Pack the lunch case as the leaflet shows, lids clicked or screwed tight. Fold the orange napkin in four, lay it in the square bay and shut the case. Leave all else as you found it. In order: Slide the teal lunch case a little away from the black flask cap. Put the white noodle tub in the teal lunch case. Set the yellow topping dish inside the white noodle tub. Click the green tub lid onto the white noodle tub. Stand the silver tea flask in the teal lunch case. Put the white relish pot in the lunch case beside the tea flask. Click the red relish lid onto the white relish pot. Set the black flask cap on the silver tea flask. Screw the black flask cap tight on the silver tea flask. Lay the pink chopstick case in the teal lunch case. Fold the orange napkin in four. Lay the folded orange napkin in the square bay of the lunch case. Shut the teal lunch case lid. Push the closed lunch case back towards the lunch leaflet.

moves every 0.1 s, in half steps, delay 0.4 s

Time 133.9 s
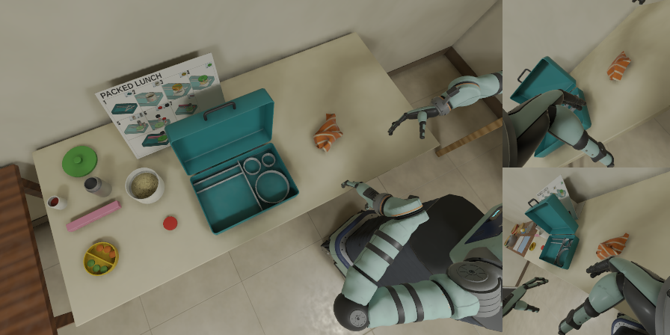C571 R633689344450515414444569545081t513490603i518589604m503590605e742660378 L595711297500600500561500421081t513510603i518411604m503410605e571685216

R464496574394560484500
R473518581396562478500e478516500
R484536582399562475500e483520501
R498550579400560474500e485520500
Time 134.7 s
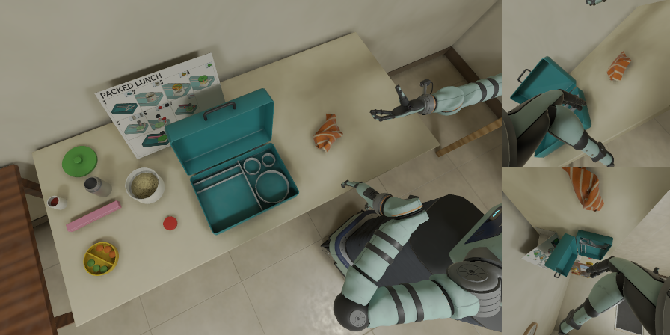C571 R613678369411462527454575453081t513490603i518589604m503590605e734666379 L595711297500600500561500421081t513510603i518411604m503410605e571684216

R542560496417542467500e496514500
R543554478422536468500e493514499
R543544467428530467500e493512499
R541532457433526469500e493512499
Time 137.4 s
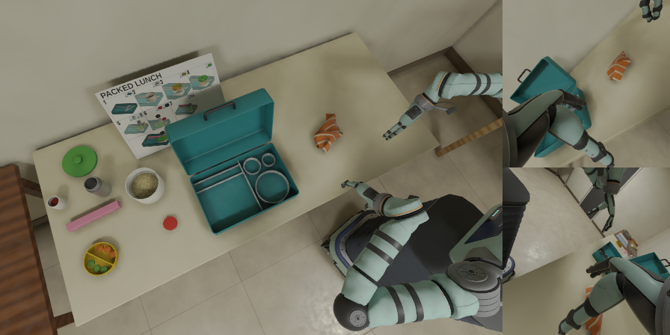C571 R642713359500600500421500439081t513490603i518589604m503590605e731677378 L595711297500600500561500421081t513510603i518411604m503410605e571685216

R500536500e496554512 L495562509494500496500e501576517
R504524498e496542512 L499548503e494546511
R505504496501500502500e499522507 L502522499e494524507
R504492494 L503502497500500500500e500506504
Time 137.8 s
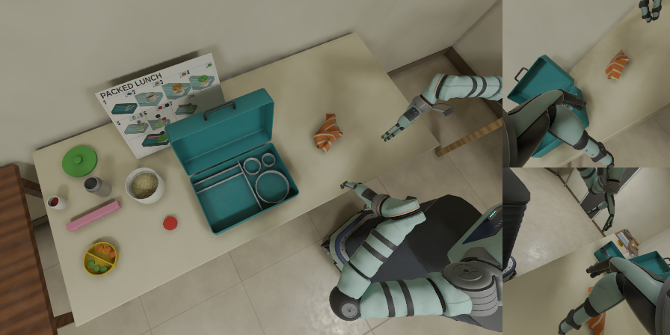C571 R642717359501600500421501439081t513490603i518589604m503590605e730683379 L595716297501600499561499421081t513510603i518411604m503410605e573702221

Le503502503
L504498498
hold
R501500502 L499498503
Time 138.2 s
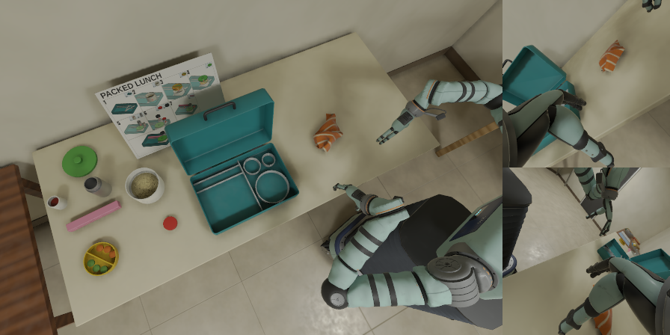C571 R642723360500600500421500439081t513490603i518589604m503590605e730691382 L594727298503600496561495421081t513510603i518411604m503410605e572713223

L492502516501500502500
L483506533
L476510547503500503500e517542541
L470510554506500504500e523550545
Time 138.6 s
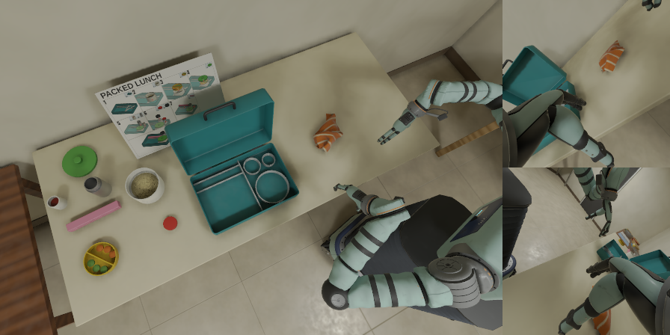C571 R642723359500600500421500439081t513490603i518589604m503590605e730692382 L594727298503600496561495421081t513510603i518411604m503410605e572713223

L474510548e521540539
L482508536503500503500e515528531
L491502519e510518518
hold
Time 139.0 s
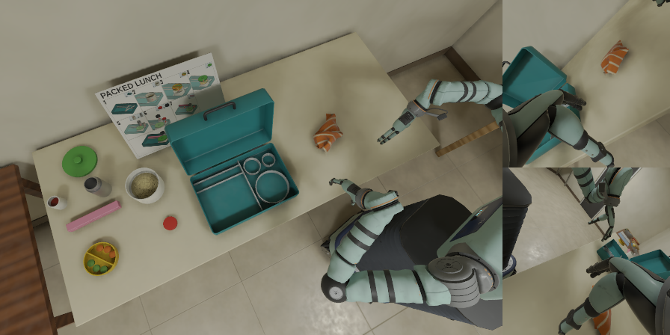C571 R642723359500600500421500439081t513490603i518589604m503590605e730692382 L590728305502600497561496421081t513510603i518411604m503410605e574718229

hold
L502498499501500502500
hold
hold
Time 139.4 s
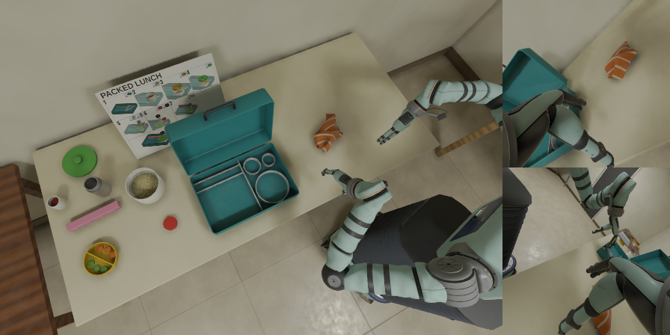C571 R642723359500600500421500439081t513490603i518589604m503590605e730692382 L586731313501600499561499421081t513510603i518411604m503410605e577724235

hold
hold
L503494497
L503492497
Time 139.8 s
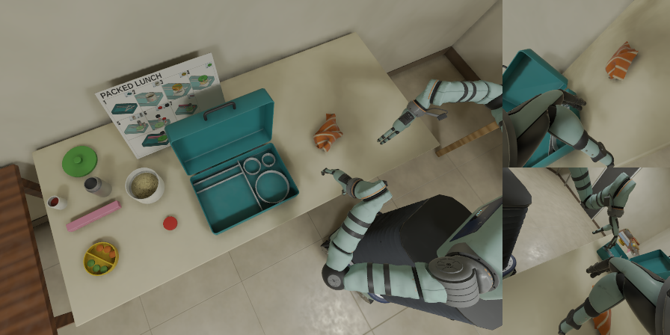C571 R642723359500600500421500439081t513490603i518589604m503590605e730692382 L586731314500600500561500421081t513510603i518411604m503410605e577724235

hold
hold
hold
B501503499
B503509498
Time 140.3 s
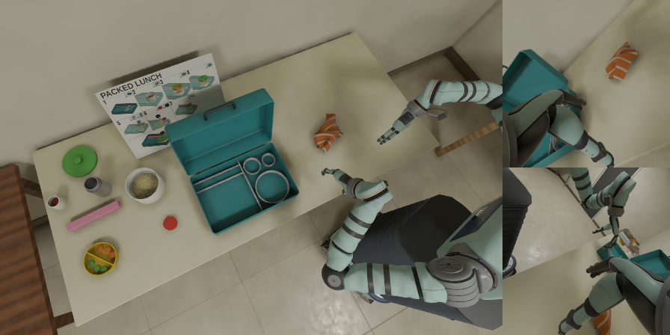C571 R642723359500600500421500439081t513490603i518589604m503590605e730692382 L586730313500600500561500421081t513510603i518411604m503410605e577723235

B507516496
L496500495 B510524494
B512532492
B515538490
B518544488
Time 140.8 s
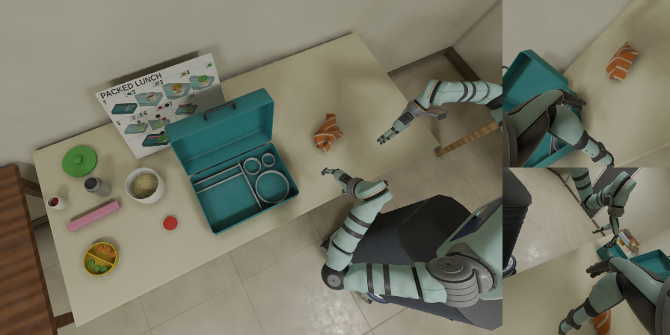C571 R641723359500600500420500439081t513490603i518589604m503590605e729692381 L585730313499600499561500421081t513510603i518411604m503410605e575723235

B520550487
B522555486
B524558485
B525561484
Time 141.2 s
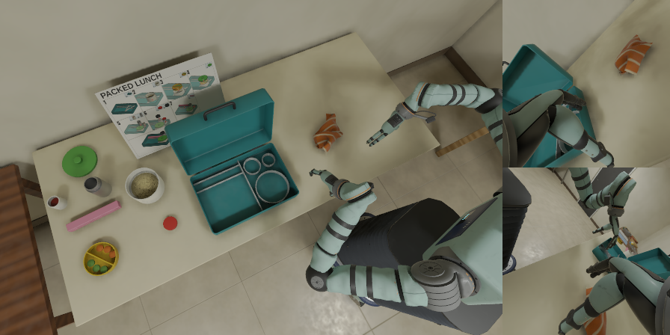C571 R629723357500600500419500441081t513490603i518589604m503590605e718692376 L572730312500600500559500419081t513510603i518411604m503410605e561724234

B525563483
B526564483
B526563484
B525562484
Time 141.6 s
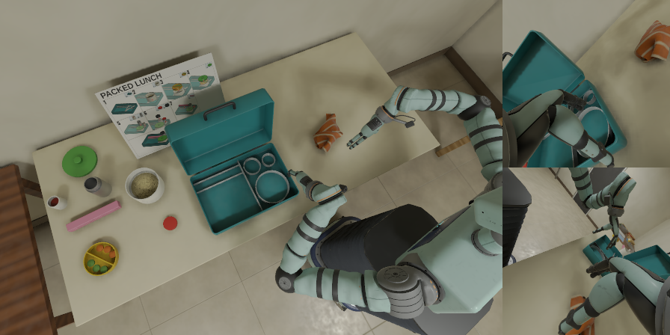C571 R609723353500600500416500445081t513490603i518589604m503590605e698692369 L550730311500600500555500417081t513510603i518411604m503410605e535723233

B524559484
B523556485
B521553487
B518547488
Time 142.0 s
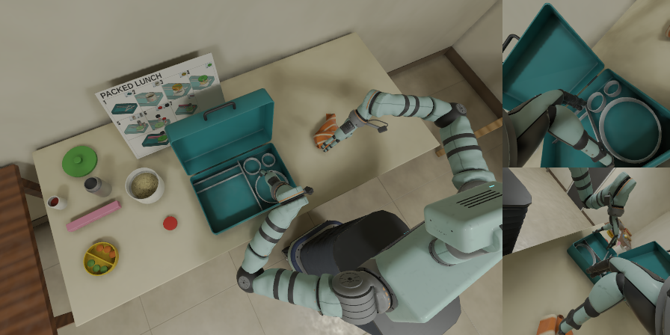C571 R584723350500600500414500449081t513490603i518589604m503590605e675692361 L523730311500600500551500414081t513510603i518411604m503410605e505723234

B517541489
B514535491
B511529492
B508521494
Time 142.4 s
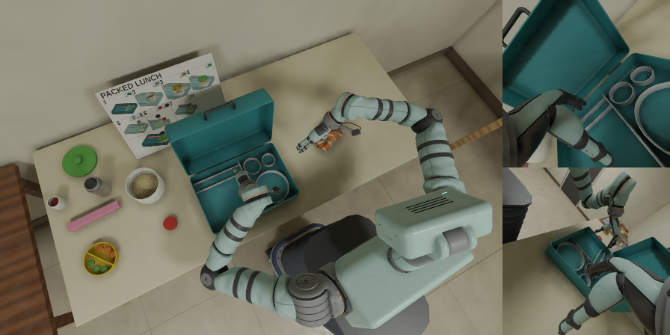C571 R562723348500600500411500453081t513490603i518589604m503590605e654692355 L499730312500600500547500412081t513510603i518411604m503410605e478723236

B506513497
B503506499
hold
hold
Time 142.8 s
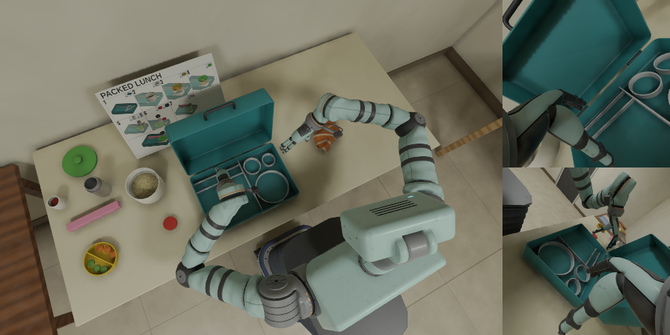C571 R549723347500600500410500456081t513490603i518589604m503590605e640692351 L485730313500600500544500410081t513510603i518411604m503410605e460723238

hold
hold
hold
hold
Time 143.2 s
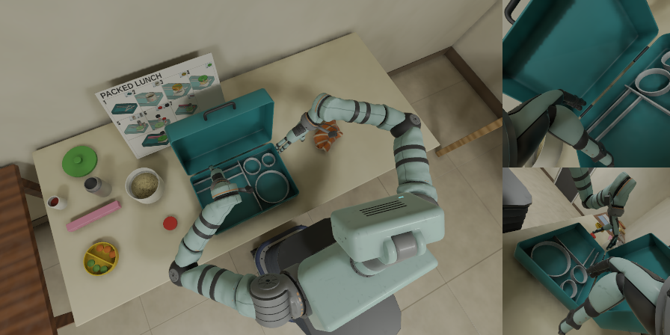C571 R546723347500600500410500457081t513490603i518589604m503590605e637692351 L481730314500600500544500410081t513510603i518411604m503410605e456723239

hold
hold
hold
hold
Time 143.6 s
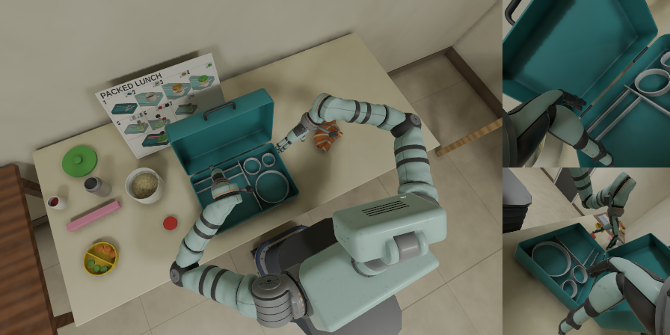C571 R546723347500600500410500457081t513490603i518589604m503590605e637692351 L481730313500600500544500410081t513510603i518411604m503410605e457723238

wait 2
R483514501t500501501i500499501m500498500 L475496491506498504500t500499500i500501500m500502500
R466532501t500507501i500493501m500493500 L445496482511494506500t500493501i500507501m500507500
R460542502t500511501i500488501m500488500 L424498478515492509500t500489501i500512501m500512500
R462548503t500515501i500490500m500488500 L414498475518490512500t500485501i500514501m500512500e514530436
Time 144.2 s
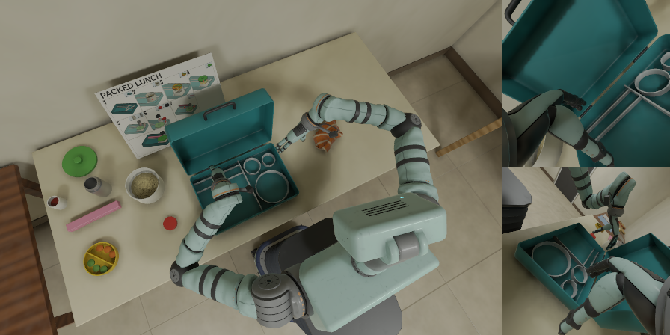C571 R546723347500600500410500457081t513490603i518589604m503590605e637692351 L482730313500600500544500410081t513510603i518411604m503410605e457723238

R477546501t500513500i500494499m500488500 L411500474518488512500t500487500i500512500m500512500e519532436
R494536500t500512500i500493499m500488500 L409502475519488514500t500488500i500511500m500512500
R502518499t500512500i500490500m500488500 L408504478519488514500t500488500i500511500m500512500
Rt500512500i500489500m500488500 L409504479519490514500t500487500i500512500m500512500
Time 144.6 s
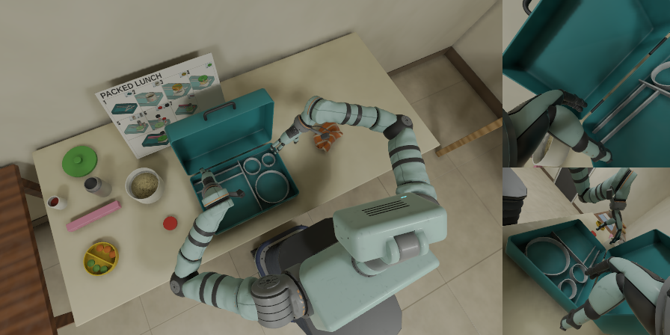C571 R540730348501600499410500457074t513496604i518581607m503583605e631696351 L471730311496600507547508412074t513504604i518418605m503417605e457726229

Rt500506500i500488500m500495500 L408506482519490514500t500498500i500502500m500501500
Ri500495500m500495500 L410510486518490512500t501487497i500508498m500504499
R502498499i500497500m500499500 L413510489518492512500t500498500i500504500m500504500
Rt500507498i500495499m500496499 L420508490518494512500t500497500
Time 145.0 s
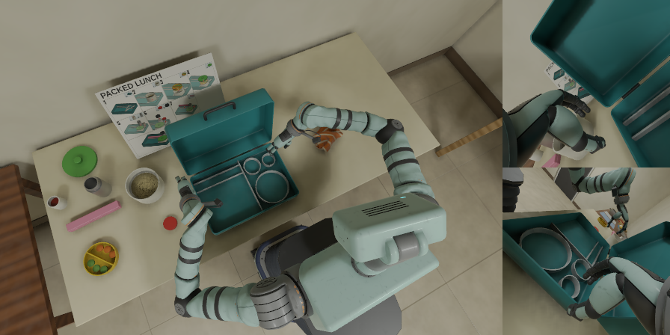C571 R536738349500600500410500457045t513511605i518570606m503568605e628701350 L450731306486597520553524418044t513489605i518433606m504432605e461732215

Rt500501500i500498500m500498500 L439504493515496509500i500499500m500500501
Rt500506499i500495499m500498499 L459502495509498507500t501487497i500508498m500504499
Rt501512497i500491498m500495499 L480500498506498504500t499500500i501500500m500502500
Rt500499500i500501500m500500501 L493498499503498503500t500496499i500504499m500503499
